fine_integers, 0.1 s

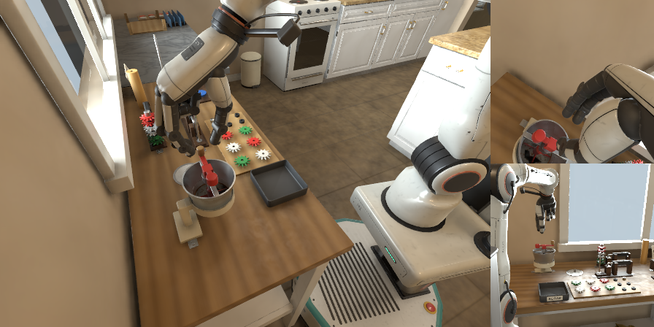R 640 -62 1121, 0 0 -100, 98 21 0, 33, tips 21 40 176, 34 94 178, 9 94 178, -14 57 94, -30 56 85. Camera 623 316 1414, -13 -71 -70, -98 19 -1
64024,-6247,112104,19718,24420,-49,3334,2108,3952,17629,3372,9392,17803,904,9440,17789,-1405,5713,9384,-3036,5565,8460

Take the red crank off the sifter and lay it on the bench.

64010,-6331,111860,19774,24380,-58,3397,2091,3920,17634,3377,9410,17808,884,9379,17833,-1409,5717,9400,-3039,5575,8506
